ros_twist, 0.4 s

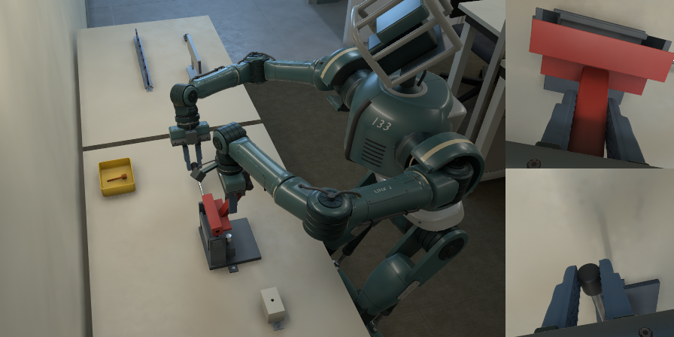R 501 -263 97, 2 34 -94, -100 8 1, 21. L 467 -20 153, 0 0 -100, -7 -100 0, 28. Base. Camera 746 875 1077, -27 -71 -65, -94 34 1

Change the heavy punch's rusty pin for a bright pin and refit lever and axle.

right_twist: {linear: {x: 0.003, y: 0.025, z: 0.000}, angular: {x: 0.00, y: 0.00, z: 0.00}}
right_gripper: {position: 0.000}
left_twist: {linear: {x: 0.000, y: 0.002, z: -0.012}, angular: {x: 0.10, y: -0.20, z: 0.00}}
left_gripper: {position: 0.000}
cmd_vel: {linear: {x: 0.000, y: 0.000}, angular: {z: 0.000}}
